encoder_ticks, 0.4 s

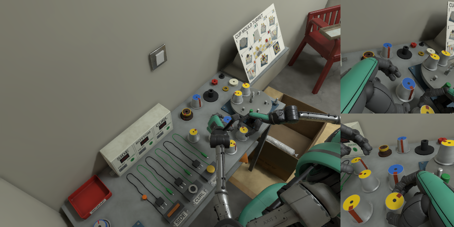R joints 10 25 -45 117 9 -48 77, 404 67 48, 7 70 -71, 100 -9 0, 36, tips 15 20 124, 23 70 125, 6 73 125, -10 40 62, -21 40 56. L joints 24 69 -39 121 67 -32 56, 450 148 133, 0 -71 -71, -100 1 0, 54, tips 15 -12 124, 24 -81 125, 7 -82 125, -10 -41 66, -21 -39 59. Torso joints 323. Base. Camera 49 647 1000, 55 -30 -78, -58 -81 -10
2158,2335,1539,3382,2146,1497,2919,36,15,20,124,23,70,125,6,73,125,-10,40,62,-21,40,56,2326,2833,1605,3423,2808,1686,2690,54,15,-12,124,24,-81,125,7,-82,125,-10,-41,66,-21,-39,59,323,0,0,2048

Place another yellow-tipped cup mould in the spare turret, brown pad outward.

2146,2432,1596,3513,2212,1436,2939,21,18,50,115,22,56,121,6,58,119,-10,41,57,-21,41,53,2326,2833,1605,3424,2807,1685,2692,55,15,-12,124,24,-81,125,7,-81,125,-10,-41,66,-21,-39,59,323,0,0,2048
